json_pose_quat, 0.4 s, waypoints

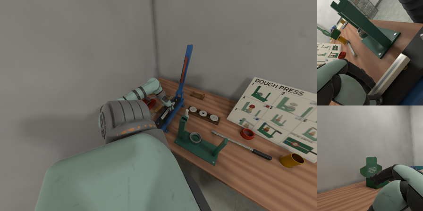R 428 -348 193, 64 60 -47, 76 -48 43, 81, tips 13 -10 103, 18 89 104, 3 90 105. L 253 497 78, 8 2 -100, -52 85 -2, 9, tips 13 -28 104, 17 -50 105, 3 -50 105. Base. Head 68 46. Camera 57 75 644, 20 64 -74, 93 -37 -7
{"right": {"position": [0.428, -0.348, 0.193], "rotation": [0.063, -0.692, -0.505, -0.512], "gripper": 0.081, "thumb": [0.013, -0.010, 0.103], "index": [0.018, 0.089, 0.104], "middle": [0.003, 0.090, 0.105]}, "left": {"position": [0.253, 0.497, 0.078], "rotation": [0.042, -0.273, 0.961, 0.000], "gripper": 0.009, "thumb": [0.013, -0.028, 0.104], "index": [0.017, -0.050, 0.105], "middle": [0.003, -0.050, 0.105]}, "base": [0.000, 0.000, 0.000], "head": [1.194, 0.808]}

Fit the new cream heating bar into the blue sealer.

{"right": {"position": [0.429, -0.348, 0.193]}, "left": {"position": [0.251, 0.497, 0.077], "rotation": [0.041, -0.273, 0.961, 0.000], "gripper": 0.007, "thumb": [0.013, -0.027, 0.104], "index": [0.017, -0.051, 0.105], "middle": [0.003, -0.051, 0.105]}, "head": [1.192, 0.808]}
